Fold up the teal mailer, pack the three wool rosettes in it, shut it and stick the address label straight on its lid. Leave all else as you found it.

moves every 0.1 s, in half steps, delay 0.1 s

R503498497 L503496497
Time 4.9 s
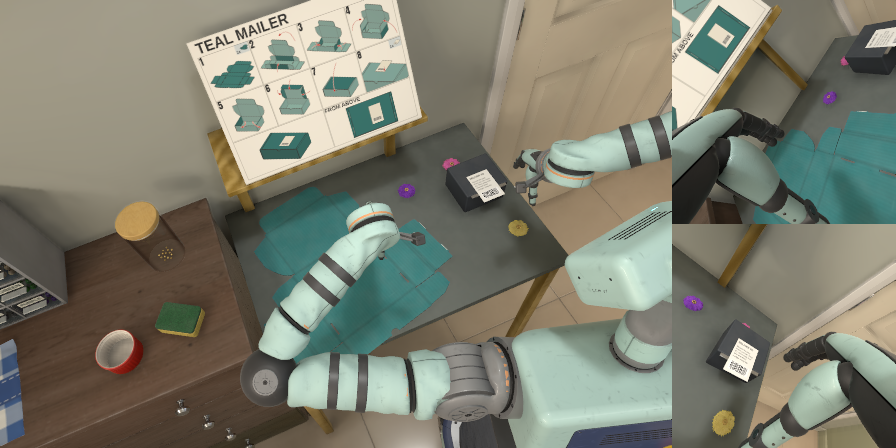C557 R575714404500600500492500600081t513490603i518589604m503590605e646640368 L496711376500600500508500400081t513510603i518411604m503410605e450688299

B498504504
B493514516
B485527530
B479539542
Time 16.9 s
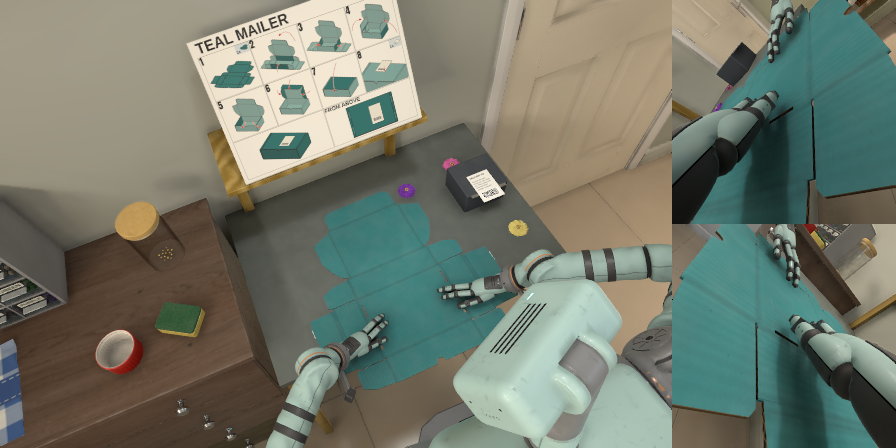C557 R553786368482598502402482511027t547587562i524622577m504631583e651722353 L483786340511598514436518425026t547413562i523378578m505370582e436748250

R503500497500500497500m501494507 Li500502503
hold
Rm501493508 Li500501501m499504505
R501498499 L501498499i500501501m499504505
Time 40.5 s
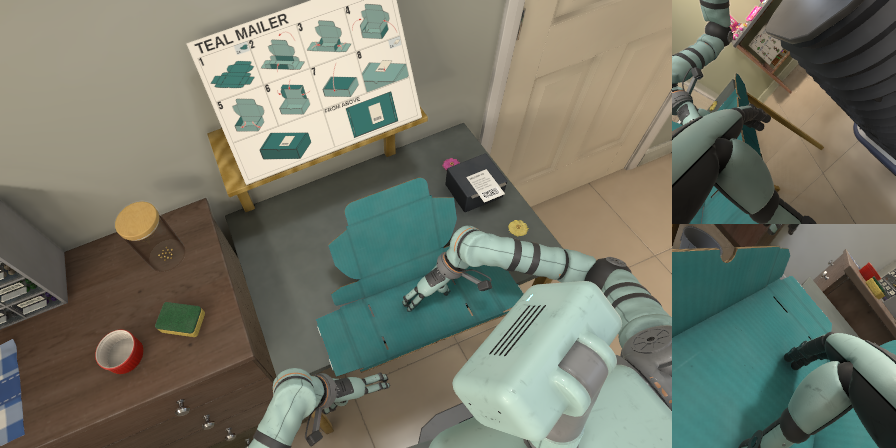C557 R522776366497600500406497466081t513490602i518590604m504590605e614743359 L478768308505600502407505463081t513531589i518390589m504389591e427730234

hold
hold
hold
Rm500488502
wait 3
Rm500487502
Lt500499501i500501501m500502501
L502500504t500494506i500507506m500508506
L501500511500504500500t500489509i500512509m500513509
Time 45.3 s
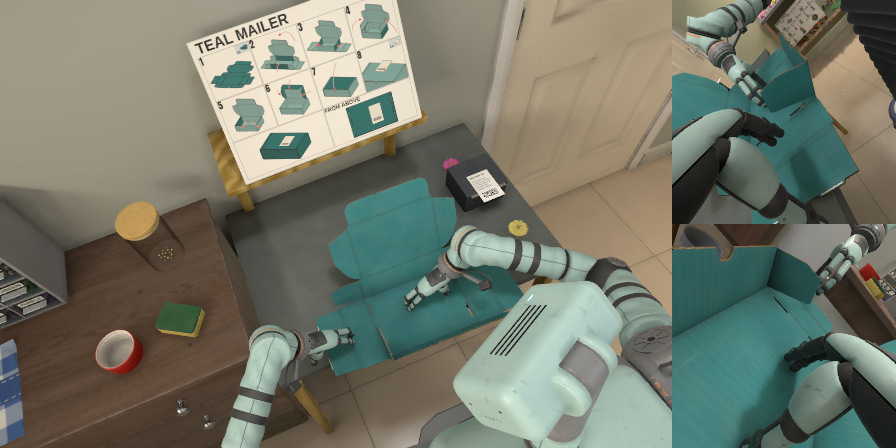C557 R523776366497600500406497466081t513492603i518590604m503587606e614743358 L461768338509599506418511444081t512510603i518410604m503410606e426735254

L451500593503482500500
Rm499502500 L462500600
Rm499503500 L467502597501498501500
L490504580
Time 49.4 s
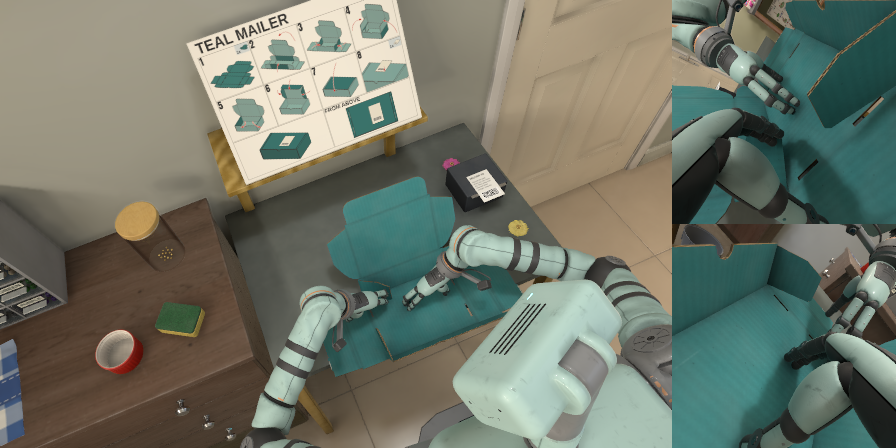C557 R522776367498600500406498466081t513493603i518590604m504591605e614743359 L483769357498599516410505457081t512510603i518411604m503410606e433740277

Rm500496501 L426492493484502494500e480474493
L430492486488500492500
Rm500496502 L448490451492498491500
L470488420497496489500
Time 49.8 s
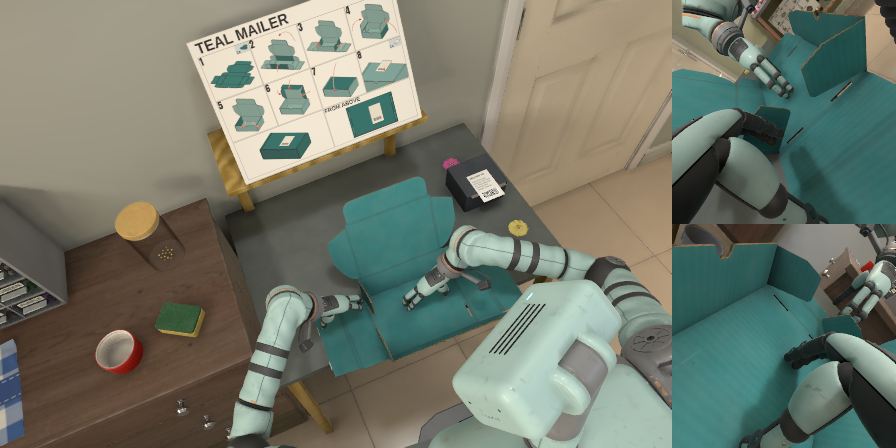C557 R522776367498600500406498466081t514492603i518590604m504591605e614743359 L467767353504600506410507456081t512510603i518411604m503410605e428735270

Rt501502501m500495502 L489488407499496489500
L498490418501496490500
L503494454
hold
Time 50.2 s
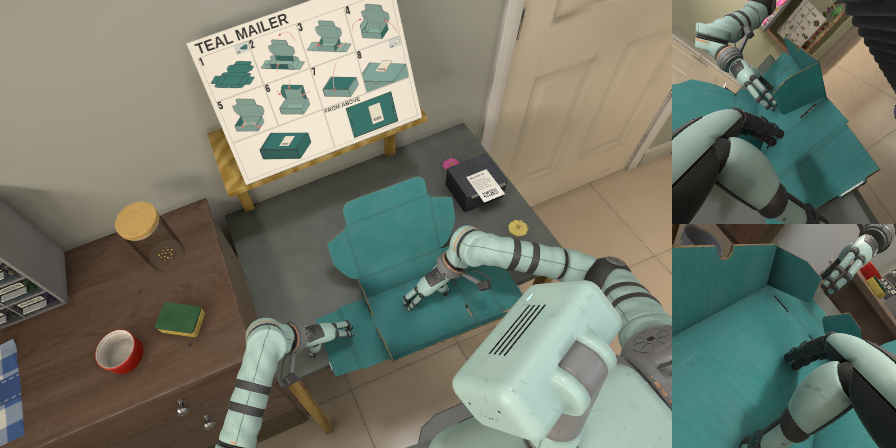C557 R522776366497600500406497466081t513492603i518590604m503590605e614743359 L465765335512599507412513454081t512510603i518411604m503410605e425733253

hold
hold
hold
hold
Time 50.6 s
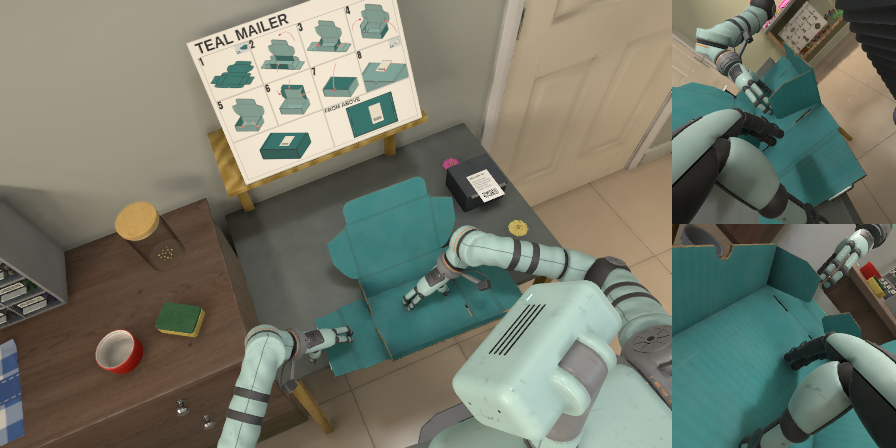C557 R522776367498600500406498466081t513492603i518590604m503590605e614743359 L465765334512599506412513454081t512510603i518411604m503410605e425733253

hold
hold
hold
hold
hold
Rm501495501
Rt501503500
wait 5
Rm501494502
hold
Rt500502500
hold
hold
hold
Rm501493502
hold
hold
hold
R503502497
R504490498
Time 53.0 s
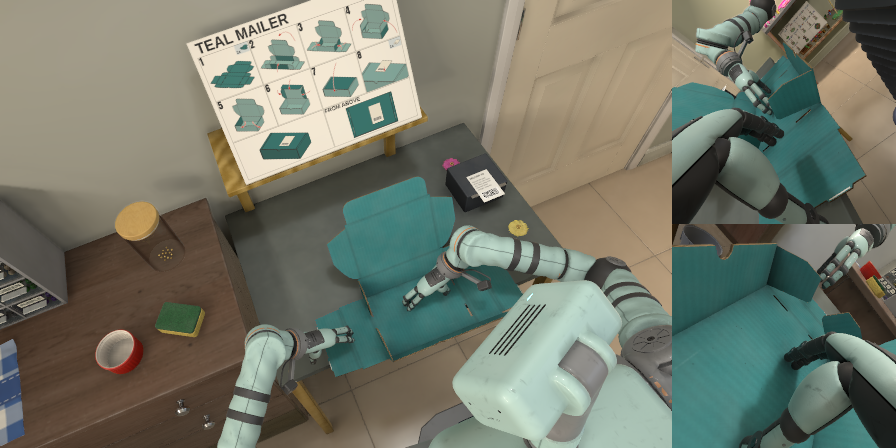C557 R522776367497600500406497466081t513492602i518590604m503590605e614743359 L465765334512599506412513454081t512510603i518411604m503410605e425733253

R506480500t500500501 L500494500
R516472501t499497501m499500500 L506486503
R544472505m499504499 L518454522500504503500
R571474510m499505498 L533428541497506506500
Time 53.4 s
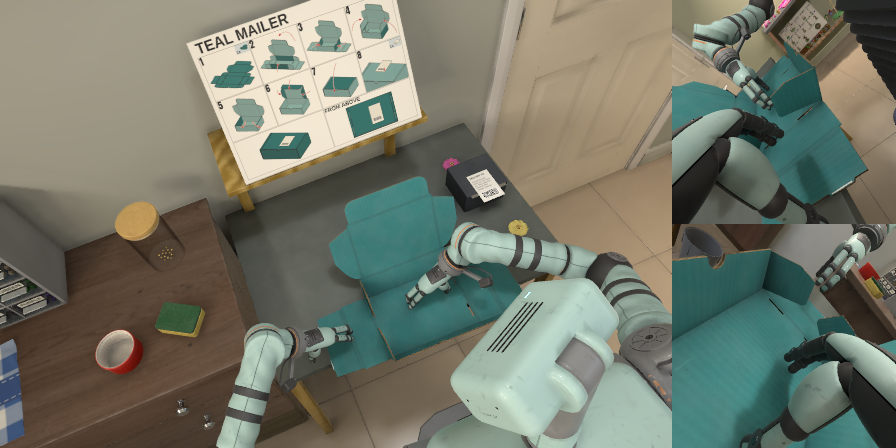C557 R525772367498600500406498466081t513492603i518590604m504585607e619739360 L466763336512599506412513454081t512510603i518411604m503410605e424731256

R597478514499500501500t500498500 L554442548496506507500e499486588
R614482516 L572472548497506506500
R614488513m500501500 L592490550497506506500
R608492508e584476460 L606498549497506506500
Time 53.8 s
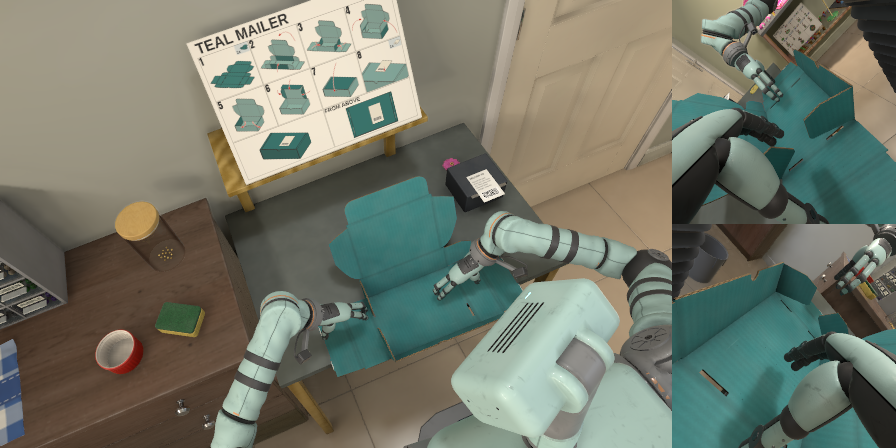C557 R547768370497600500406497466081t513489603i518590604m503589605e639733355 L478753347507600503409507458081t512510603i518411604m503410605e426729277

R605496505497500500500 L609502546499506507500
R603498501 L603506541500506506500
R602500494 L575512530500504503500
R594498485500500500500 L543522515
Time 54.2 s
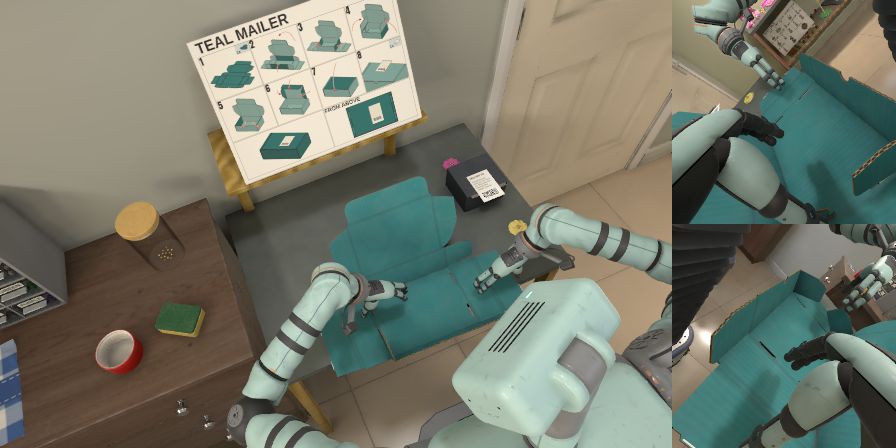C557 R570767371497600499406496466081t513489603i518590604m503590605e657726344 L501755357502600501407502463081t512510603i518411604m503410605e436731295

R575498467 L520548505e528540501
R555500447 L507572501500500500500e529552486
R547502427e546476436 L501572499
R538504416499498501500 L501562499
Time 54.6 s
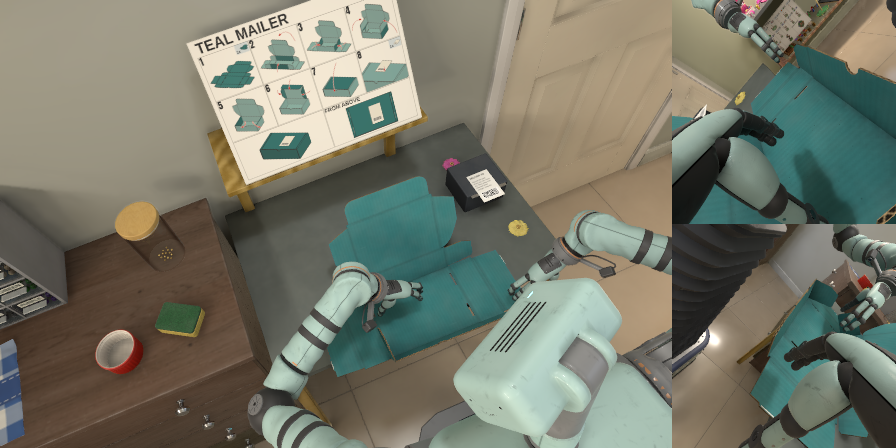C557 R586767363496600499406496467081t513489603i518590604m503590605e669719330 L505767359501600500407501463081t512510603i518411604m503410605e441740294

R513506426 L500548497
R483506444 L500532497
R453504469 L499520499
R440504489 L497514497
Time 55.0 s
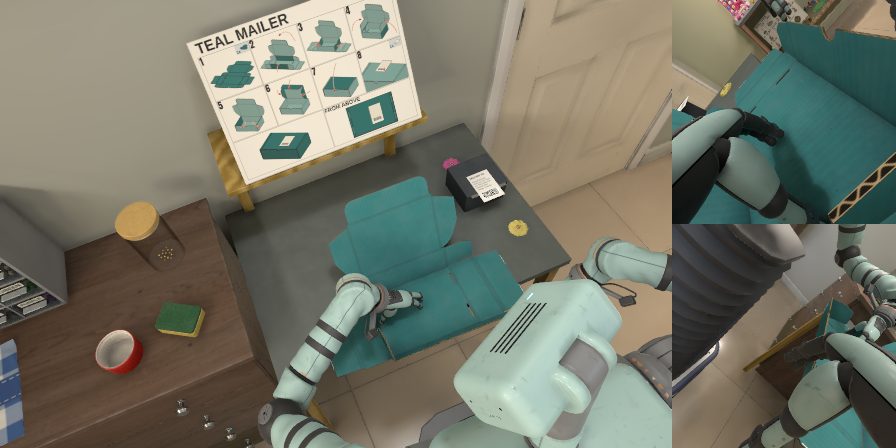C557 R586769348496600499406496466081t513489603i518590604m503590605e671720326 L506776358502600501407502463081t512510603i518411604m503410604e443744292

R459502498 L499514499m500501501
R486498501 Lt501500500
Lm500501502
hold
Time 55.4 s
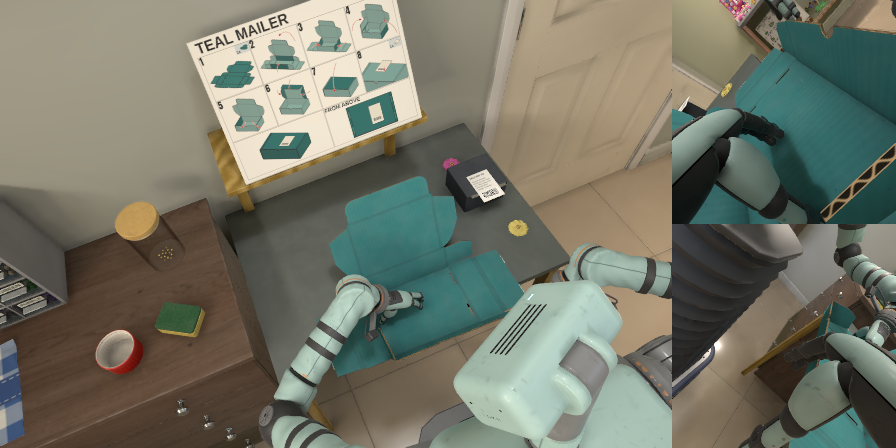C557 R579769348496600498406495466081t513489603i518590604m503590605e668723330 L506776358502600501407503463081t513511603i518411604m504410604e443744291

hold
Lm500501502
R497498500 Lt501499500
Lm500501502
Lt501498500
Lt500498501i500499499
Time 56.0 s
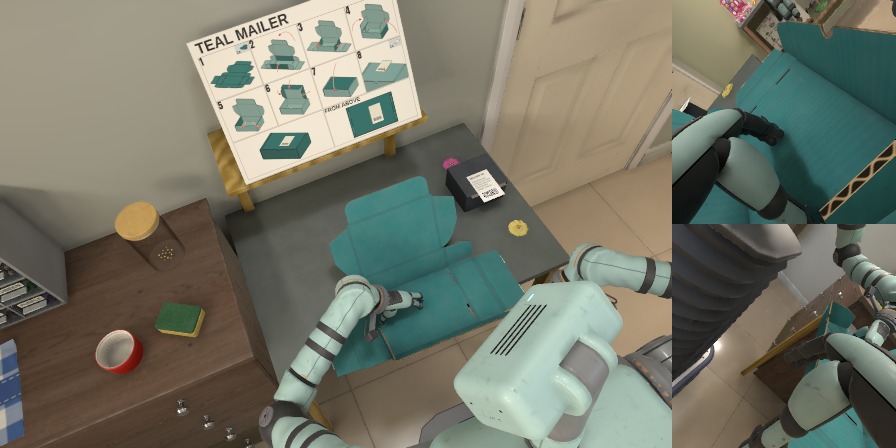C557 R579769348496600498406495466081t513489603i518590604m503590605e668724330 L506776358503600502407503463081t513511602i518411604m504410605e443745291

Lt500490503i500505501m500504501
Lt500480504i500511503m500507501
R502498504 Lt501473504i500515504m500511502
R506498508 Lt500479504i500509503m500508502
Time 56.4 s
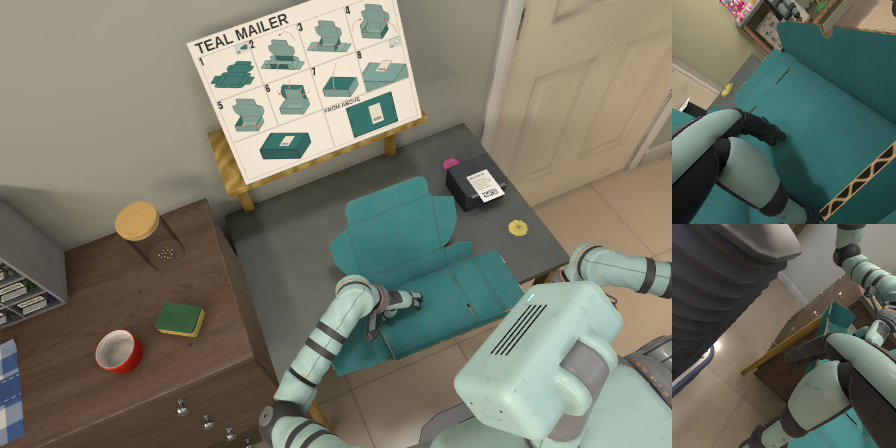C557 R579770348496600499406495466081t513489603i518590604m503590605e668723330 L506776358502600501407502463081t512509604i518418606m504410605e443744292

R501500525 Lt500486503i500503501m500506501
R487504553 Lt500492502i500499500m500504501
R473500567 Lt501495501i500497499m500503501
R458486562 Lt501497501i500496499
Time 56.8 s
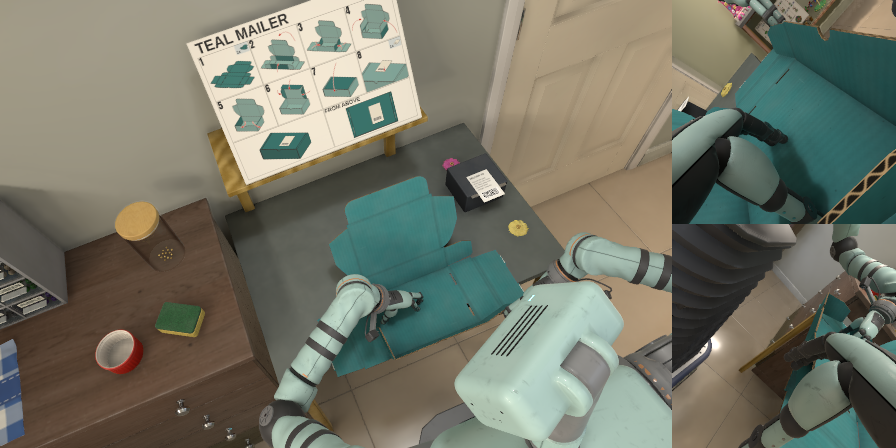C557 R577770358496600498406495465081t513489603i518590604m504590605e663726336 L506776358502600501407502463081t512508604i517418607m504410604e443744292

R445480547 Lt500498501i500495499m500502501
R437486535e443528549 Lt500499500
R432492517 Lt500499500i500495498m500501501
R428496497 Lt501500500
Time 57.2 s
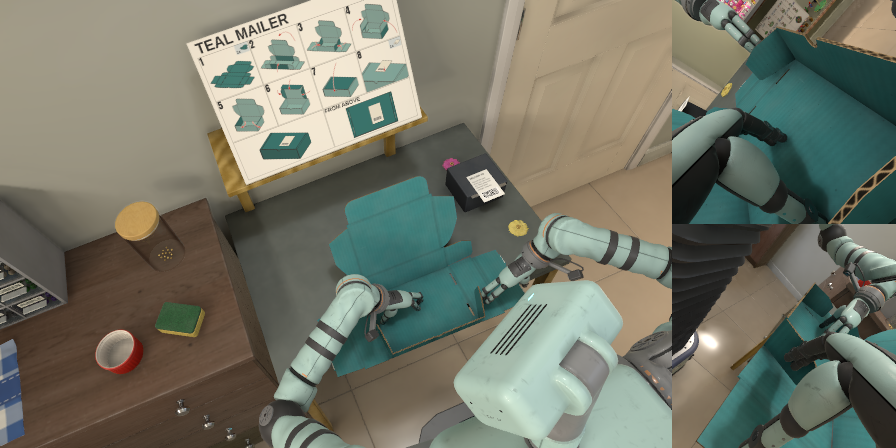C557 R563768366496600498406496466081t513489603i518590604m504589605e651731347 L506776358502600501407502463081t513509604i518417606m504410604e444744292

R431502481m499501500
R440510468 Li500494498
R455514457 L497514497
R472514453 Lt500501500
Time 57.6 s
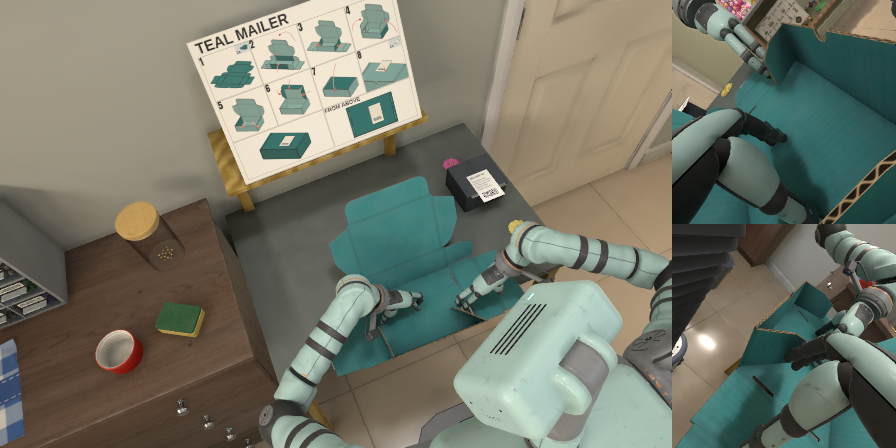C557 R550770360496600499406496466081t513489603i517589604m503590605e642736351 L506776358502600501407502463081t513509604i517417606m504410604e443744292

R485512463499500501500m501500500
R493506481
R498500496
R502496507i501501500 Lm500501501
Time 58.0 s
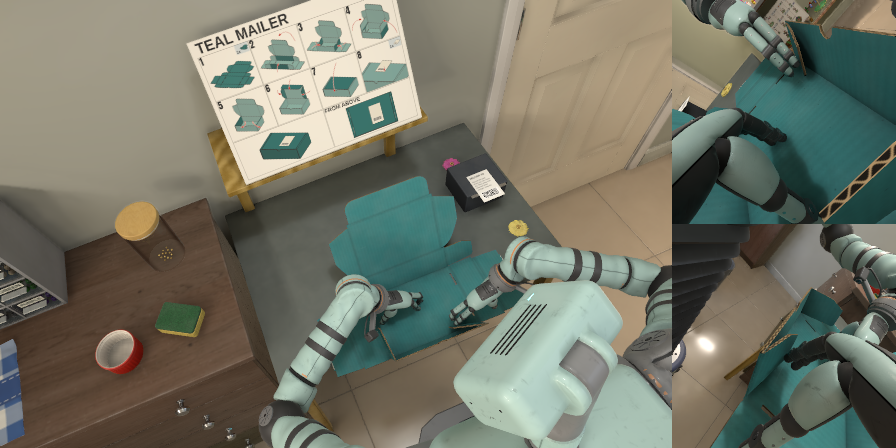C557 R548772355495600498406495466081t513489603i517589604m504590605e641739350 L506776358502600501407503463081t512509604i517417606m504410604e443744291

R514488523
R532478548
R552478549e535470494
R570486527e552472474
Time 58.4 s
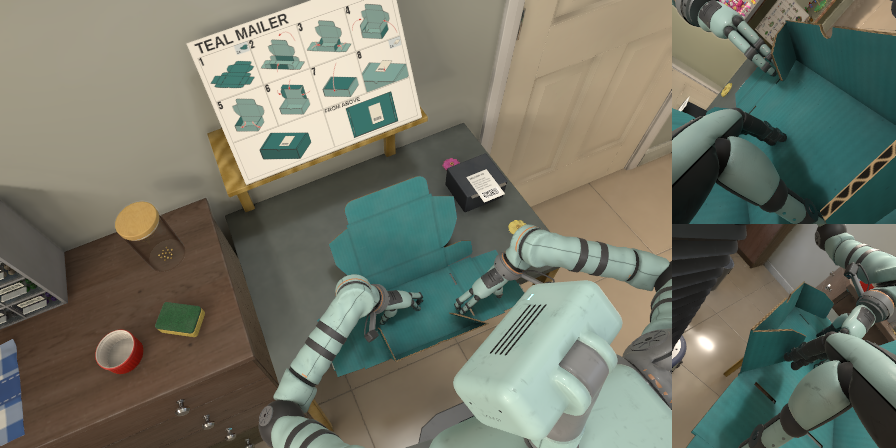C557 R555768363495600498406495466081t513489603i518590604m504590605e646734350 L506776358502600501407502463081t513509604i517417606m504409604e443744291

R580492512500502500500e562470464
R580496515500504500500e557468463
R570498536500516503500e546474463
R556500569499538507500e533488466
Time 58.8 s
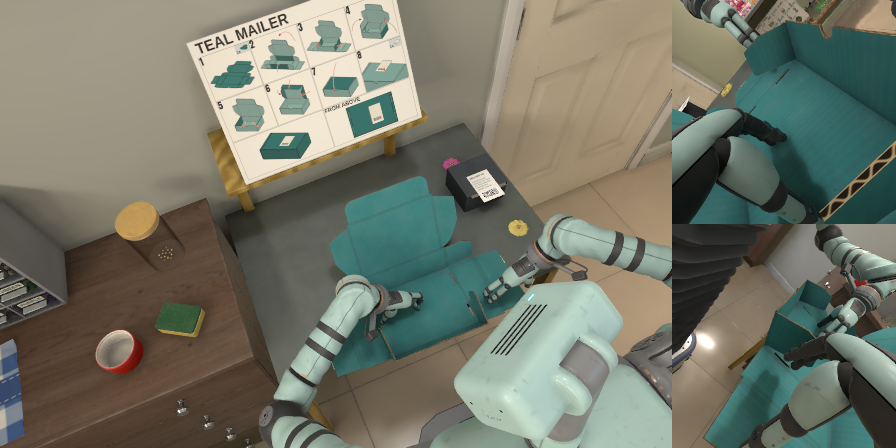C557 R572767368493600498404493472081t513489603i518590604m504590605e659727341 L506776358502600501407503463081t512509604i517417606m503410604e443744291

R537502594498548509500
R512502607498544509500
R489502614500530506500
R470504618501514501500
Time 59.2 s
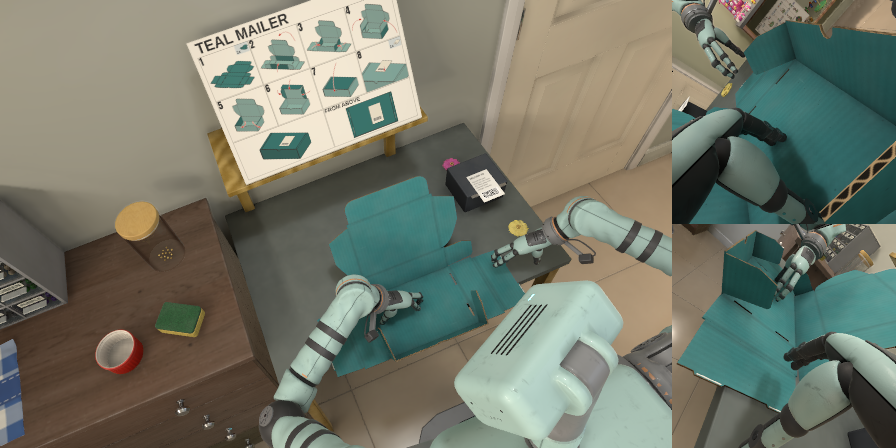C557 R576768391487599499401487502081t513489603i518590604m504590605e657729343 L506776358502600501407503463081t512509604i517417606m504410604e443744291

R458504604
R456504579
R449504543
R432504498
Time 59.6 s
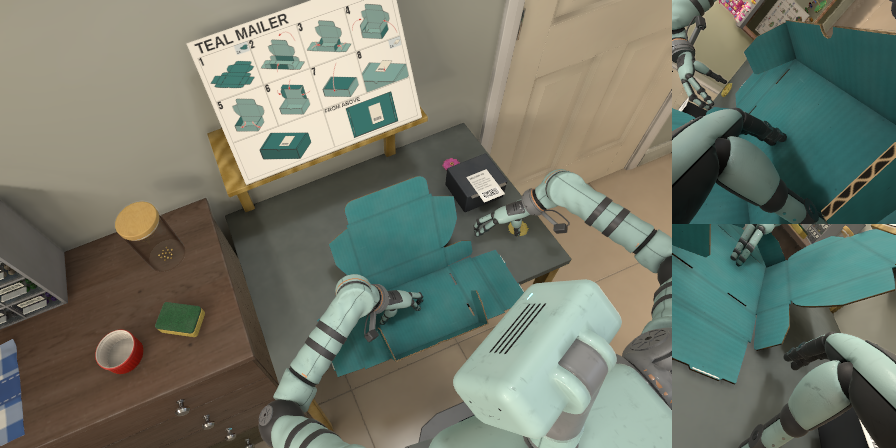C557 R567770408487599499401487503081t513489603i518590604m504590605e642732354 L506776358502600501407503463081t513509604i517416606m504410604e443744291

R443504468
R480508453501496499500
R507504447501484496500
R514494443504472493500i500499500
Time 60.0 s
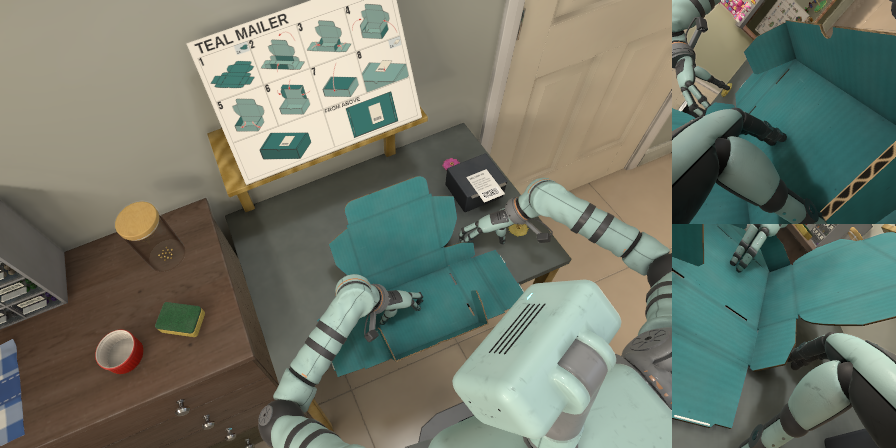C557 R561771399488599500401488498081t513489603i518590604m504590605e642733353 L506776358502600501407502463081t512509604i517416606m504410604e443744291

R505484443505466491500
R490478445504470490500
R473480443505478494500
R457488440511490499500i501501500
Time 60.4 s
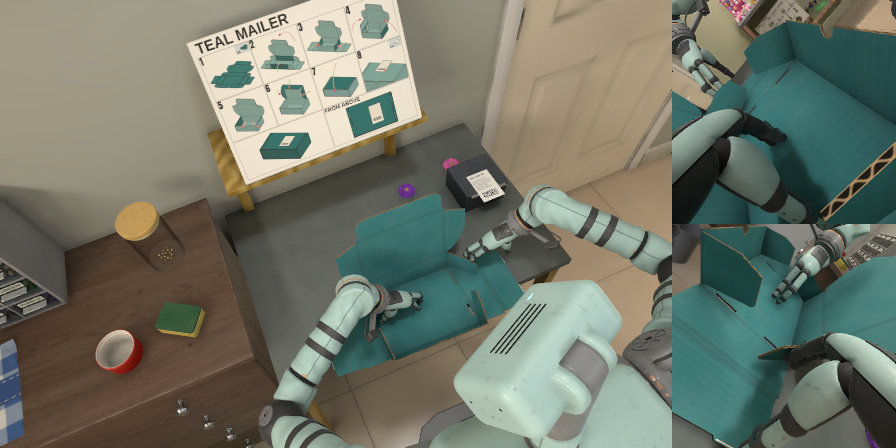C557 R560768387494600503403495477081t513489603i517588604m504590605e644730354 L506776358502600501407503463081t512509604i517416606m504410604e443744291

R443496449513498504500e480526495
R433504467514500505500
R431510484513500504500
R439516499513502504500m500501499
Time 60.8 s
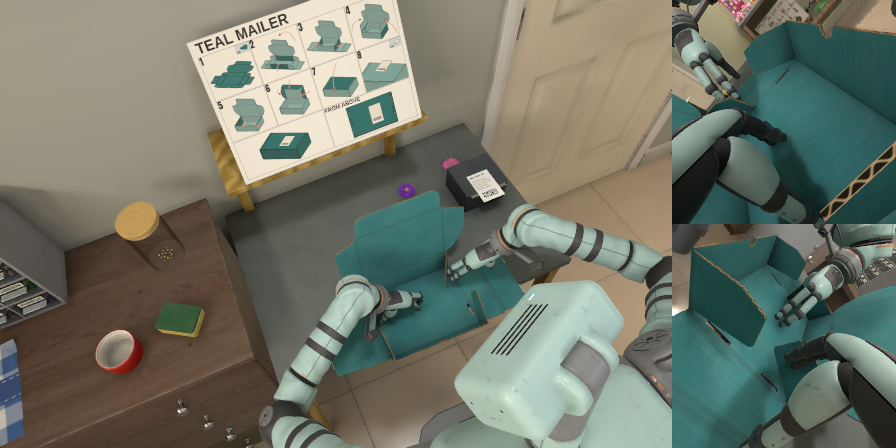C557 R546769379492599514403495476081t513489603i518589604m504589606e637736354 L506776358502600501407503463081t512509604i517416606m504410604e444744291

R452516511510502504500
R467512513506500503500
R481506510504500501500
R493502505m499501500
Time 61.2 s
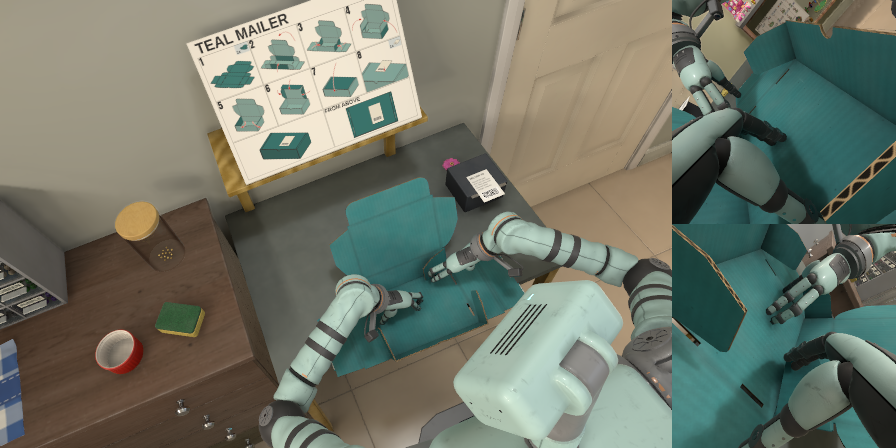C557 R538772382490598519403495476081t513489603i518589604m504589605e631740355 L506776358502600501407503463081t512509604i517416606m504410604e444744291

R508494497500500500500
R528484487496500499500m499501500
R549478490489500498500
R564480503484498497500
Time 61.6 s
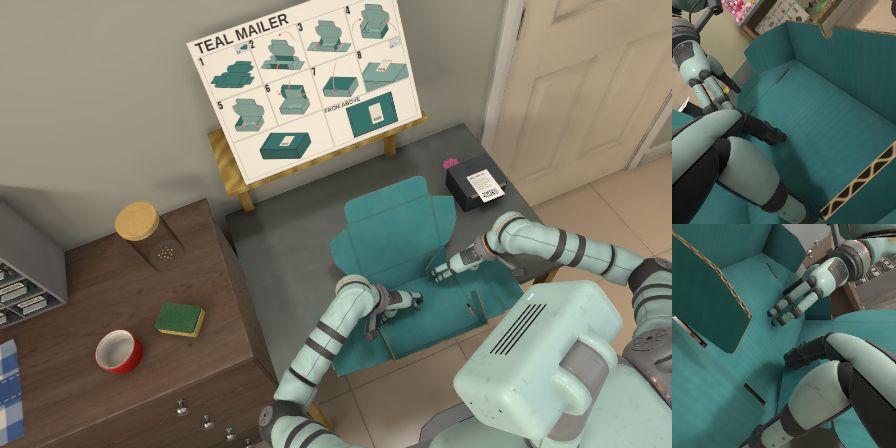C557 R544769380491598516403495476081t513489603i518589604m503590605e636737354 L506776358502600501407502463081t512509604i517416606m504409604e444744291

R571486523483498495500e538470496
R572492545481500494500e527472500
R573494533483500498500m501500500
R578490494487502502500
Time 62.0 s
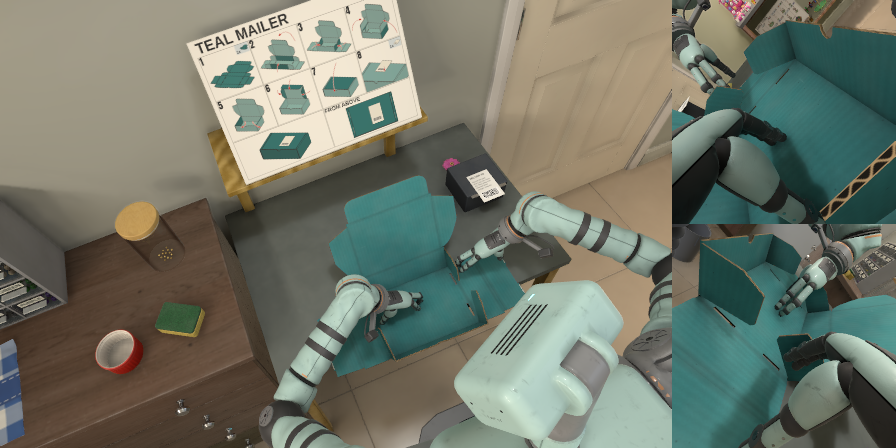C557 R560767386493600503403494476081t513489603i518589604m503590605e645731353 L506776359502600501407503463081t513509604i517416606m504410604e444744291

R580488456492504506500
R573488431494504510500 L499514499499500501500
R550492438493502507500
R521496470
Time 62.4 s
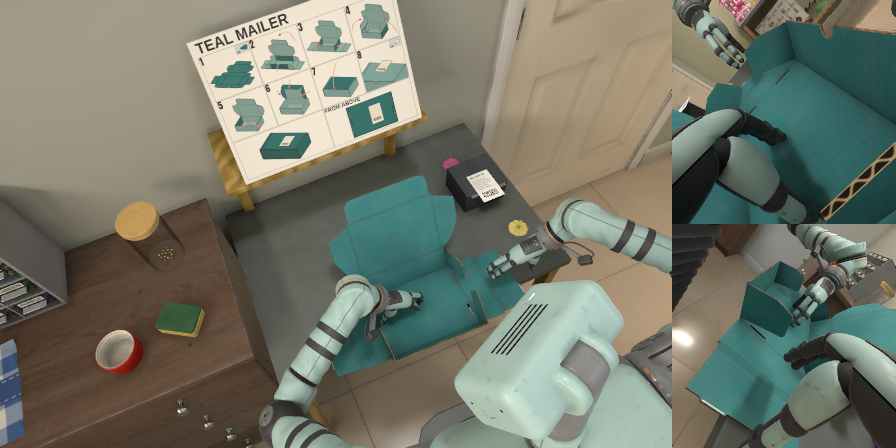C557 R575765375487599498403487479081t513489603i518589604m504590605e661725340 L506776358502600502407503463081t512509604i517416606m503410604e444744291

R503498494
hold
R499498499500500500500 L497514497
hold
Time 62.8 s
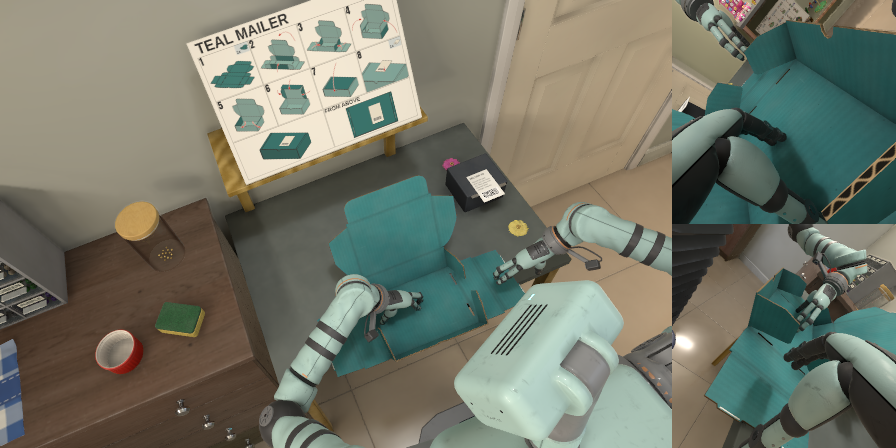C557 R576765374487599497403487479081t513489603i518589604m504590605e661725339 L506776359502600501407503463081t513510604i517416606m504410604e444744291

hold
R529504488498504509500
R564508477497508519500
R586512467496512526500e549512394
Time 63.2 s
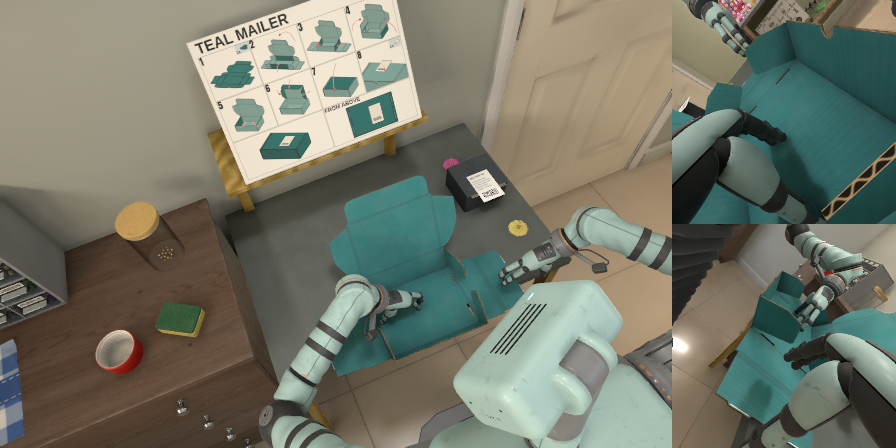C557 R583766371480598496404479482081t513489603i518589604m504590605e667724331 L506776359502600501407503463081t513510604i517416606m504410604e444744291

R592518466495514530500
R568530478497510527500
R536542492497506521500
R514556502497504519500
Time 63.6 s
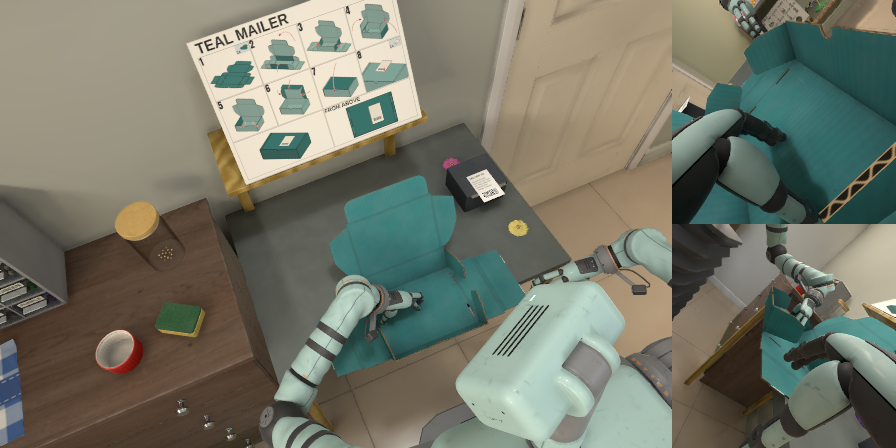C557 R597772366460591496409459491081t513489603i518589604m504590605e671732311 L506776358502600502407503463081t512510604i517416606m503410604e444744291

R503566503498504514500
R494566500499504513500
R489554501499502513500
R484534499498502509500
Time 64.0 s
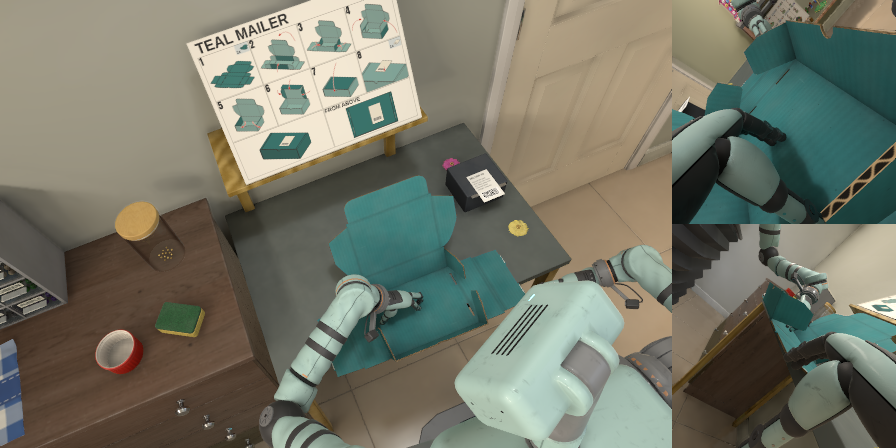C557 R596786367449586496414449493081t513489603i518589604m504590605e664743308 L506776358502600502407503463081t513510604i517416606m504410604e444744291

R480516498500502503500
R471502493
R465492491500500500500
R474474493
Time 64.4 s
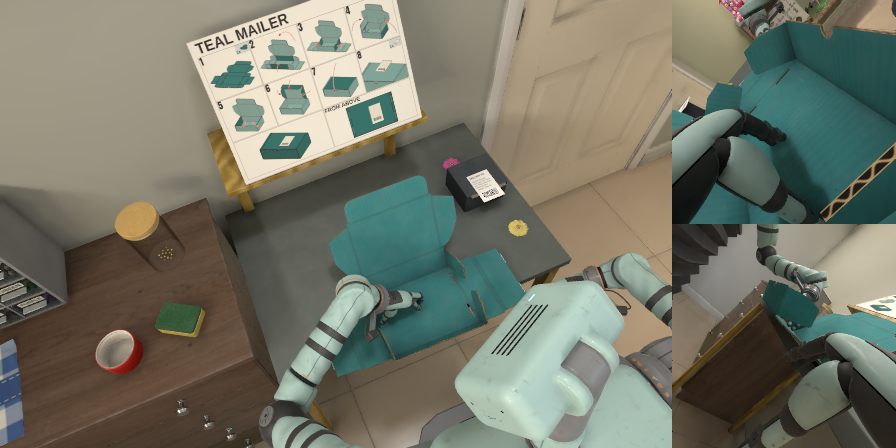C557 R590788366447585496415447494081t513489603i518589604m504589605e661746308 L506776358502600502407503463081t513510604i517416606m504410604e444744291

R486456495
R490440496m499500500
R487428496
R478430494500498497500
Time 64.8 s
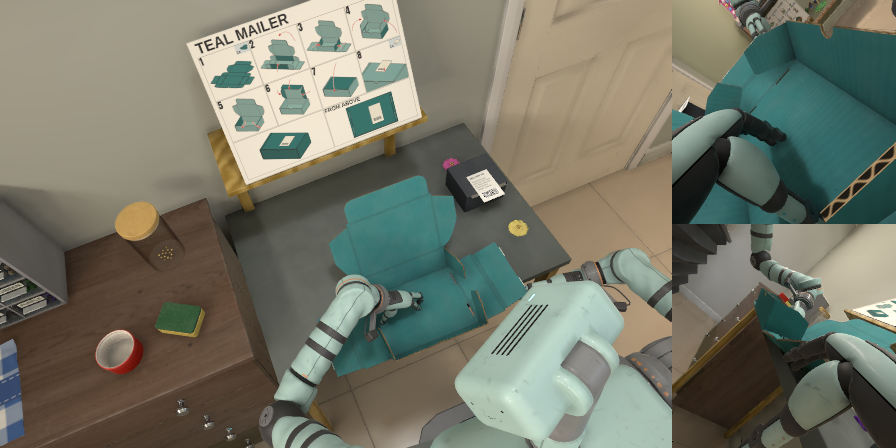C557 R588776365448585496415447494081t513489603i518589604m503588605e665741309 L506776359502600502407503463081t513510604i517416606m504410604e444744291

R471436493501496496500m500502500
R464444492500496497500
R457452491500494497500
R449458492500490500500
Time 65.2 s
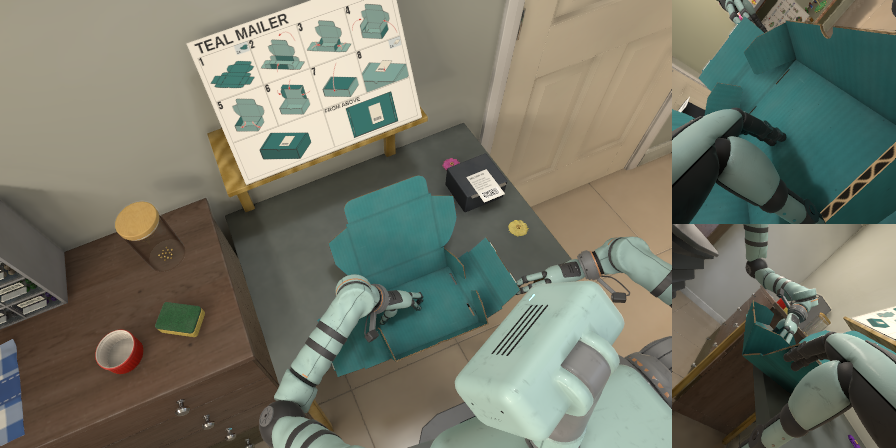C557 R580764363451587495414451491081t513489603i518589604m503589606e667736315 L506776358502600502407503463081t513510604i517416606m504410604e444744291

R443464495499486501500m500502500
R439476499499480504500
R436486502499478510500
R431496503495478517500m500499499
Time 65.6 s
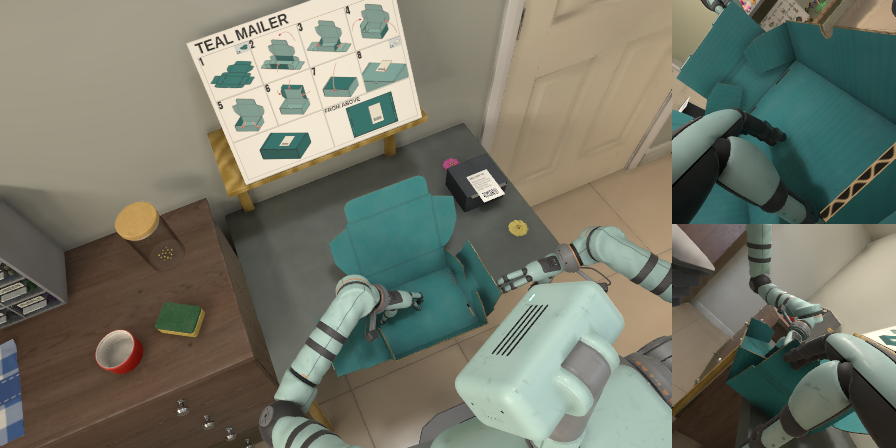C557 R567759363449585487418447479081t513489603i518588605m503591606e661738327 L506776359502600502407503463081t513510604i517416606m504410604e444744291

R435502501494478522500
R459502498496486513500
Ri499501500m500501500
R499498499m500502500
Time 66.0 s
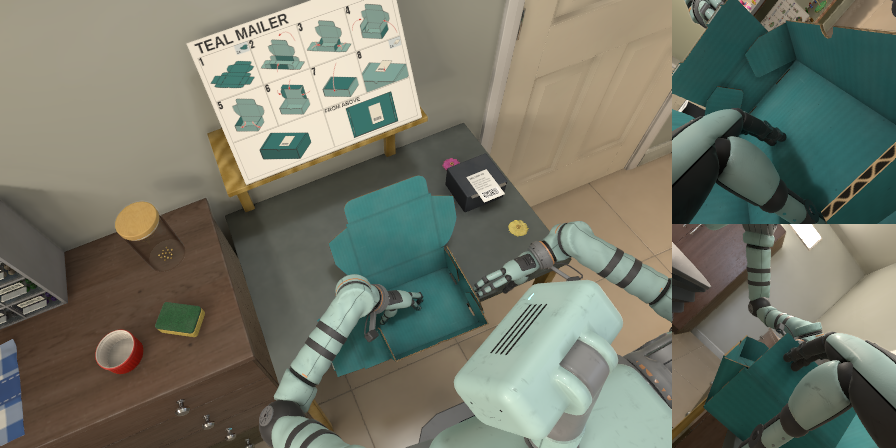C557 R558759362443579479426439473081t513489603i518589604m503588605e652744333 L506776359502600501407503463081t513510604i517416606m504410604e444744291

hold
R496498499m500503500
R480502495499500504500
R465504491497500506500m500503500
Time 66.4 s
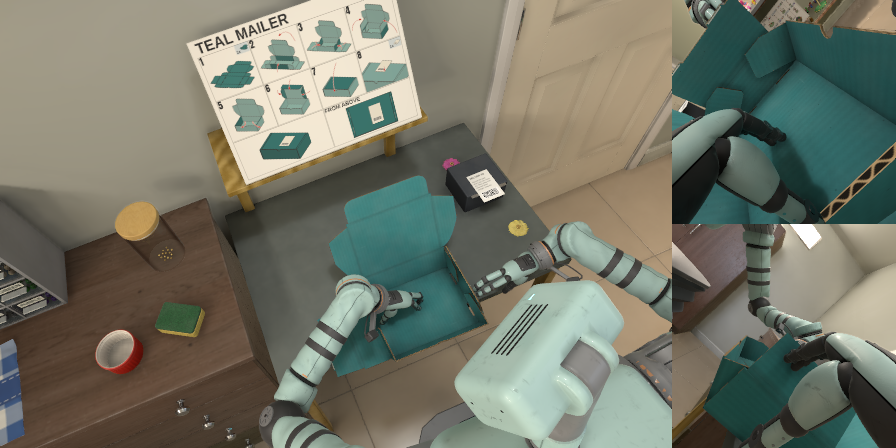C557 R556759362441578478427438473081t513489603i517588604m504589605e651746332 L506776358502600502407503463081t513510604i517416606m504410604e444744291

R462504488
R465506488499500501500m500503500
R474508490m500504500
R483510492
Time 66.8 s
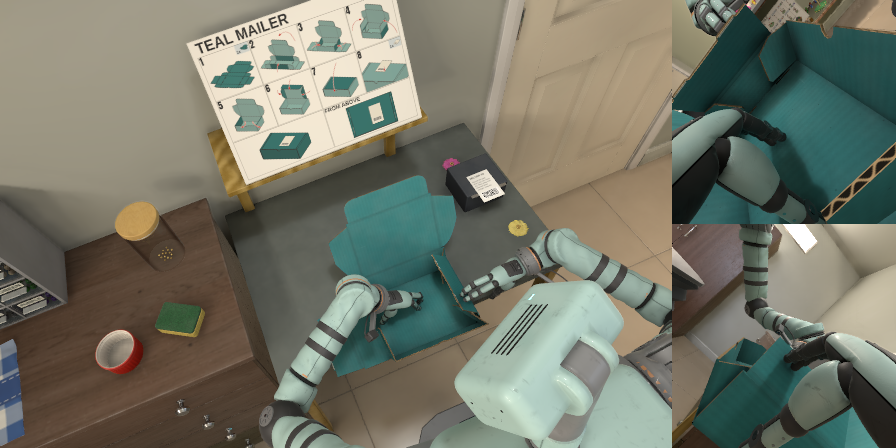C557 R549761360440577477428436474081t513489603i517588605m504589605e647749333 L506776359502600502407503463081t513510604i517416606m504410604e444744291

R486512495503502497500
R486512495504502493500m500502500
R490510496504500490500
R496508499504500487500m499501500
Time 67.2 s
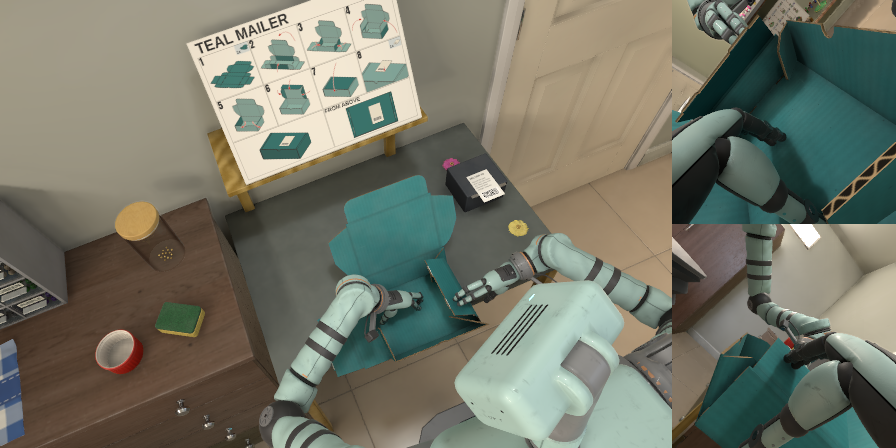C557 R547763359443579479425439473081t513489603i517588605m504592605e646750334 L506776358502600502407503463081t513510604i517416606m504410604e444744291

R499506499504500487500m499500500
R499504499505500488500m499498500
Ri501501500m499497500
Rm500496501
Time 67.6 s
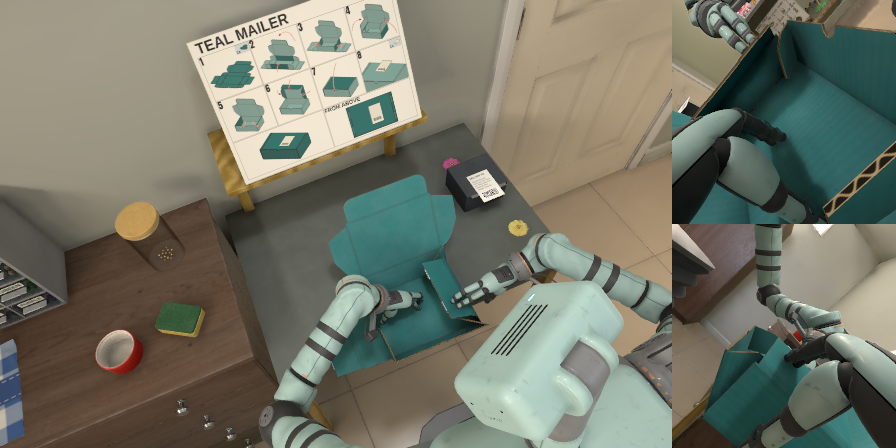C557 R547764359448584482421445472081t513489603i517589604m503594604e646748336 L506776358502600502407503463081t512510604i517416606m504410604e444744291

Rm500495501
Rm500494501
Rm500493501
Rm500493501
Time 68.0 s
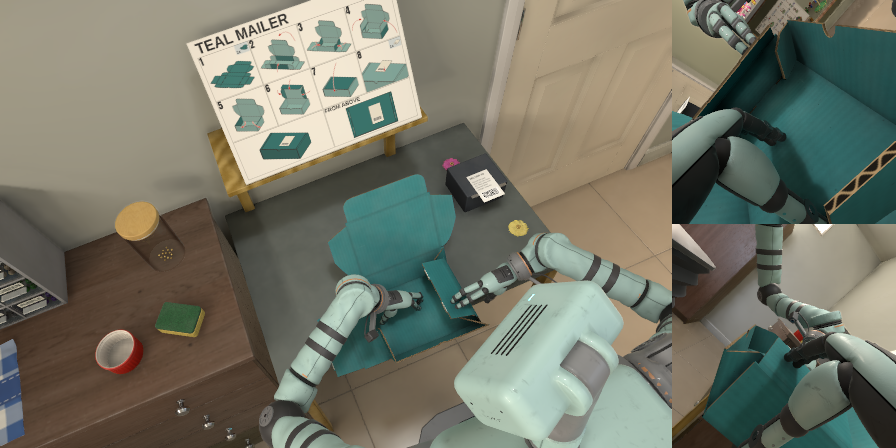C557 R547764359448584482421445472081t513489603i518590604m503593604e646748336 L506776358502600502407503463081t513510604i517416606m504410604e444744291

Rm500493501
Ri500499500
Rm500493502
Rm500493502
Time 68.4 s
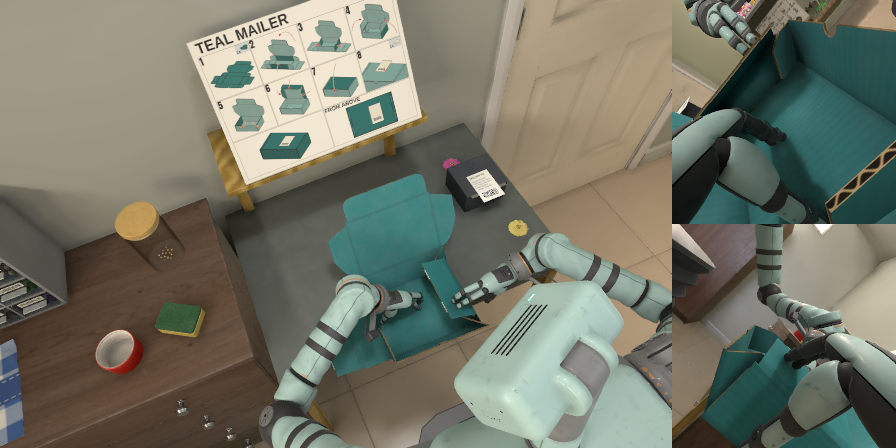C557 R547764359448584482421445472081t513489603i518589604m503591605e646748336 L506776358502600502407503463081t513510604i517416606m504410604e444744291

hold
hold
hold
Rm500494501
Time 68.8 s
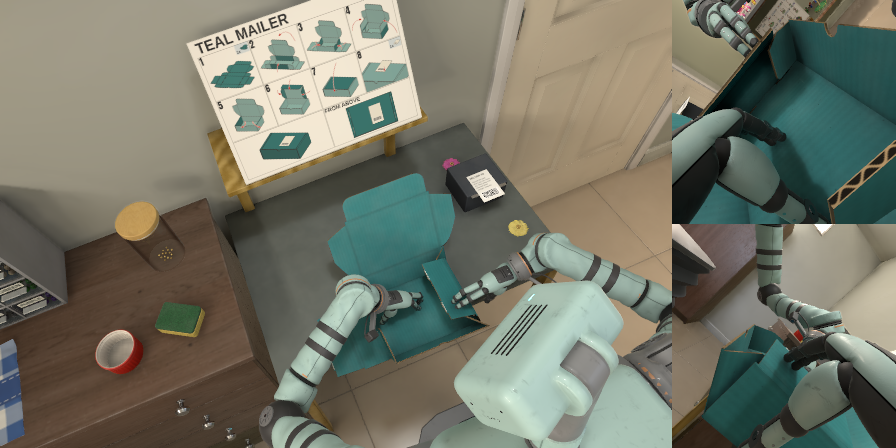C557 R547764359448584482421445472081t513489603i518589604m503590605e646748336 L506776358502600502407503463081t513510604i517416606m504410604e444744291

hold
R501502501
R506500503
R509498502499500501500 L497510497
R512496505m501494501 L497504497
R512496505499500501500 L498480496
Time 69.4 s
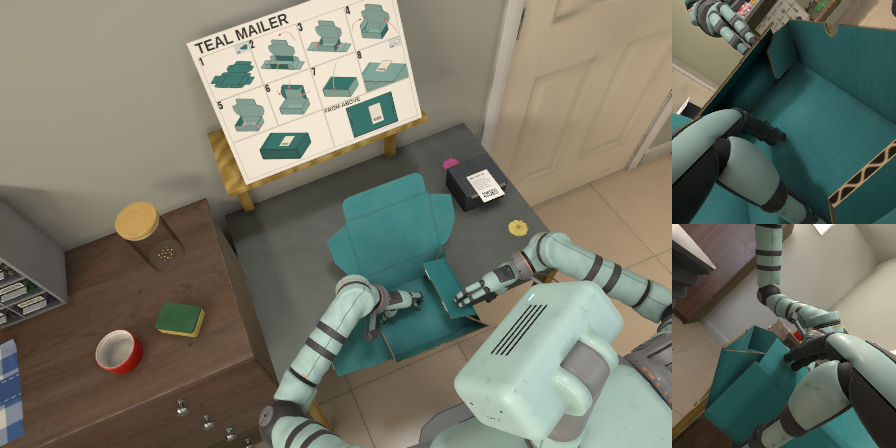C557 R548764359447583481422444472081t513489603i518589604m503589605e647747335 L506776358502600501407502463081t512509604i517415606m504409604e443744291

R509496502499500501500 L501444496
R506496500m500497501 L501420496t500501500i500496499
R504498498500500500500 L501416493
L501432493497494492500t500501500e489472512
